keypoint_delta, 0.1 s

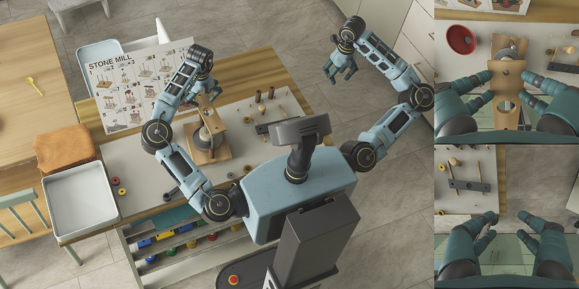R 435 1350 1186, 0 100 0, 93 0 38, 36, tips 19 -26 131, 19 26 131, -19 26 131, -19 -26 131. L -46 1403 1115, 1 100 -1, 92 -1 39, 40, tips 19 28 115, 19 -28 115, -19 -28 116, -19 28 115. Base. Camera 1649, 0 83 55, 100 -1 0

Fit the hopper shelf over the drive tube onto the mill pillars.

R500500500500500499500500499i500500500m500500500r500500500 L506505511487501491511501513t500488494i500519490m500519489r500481490 B500500500
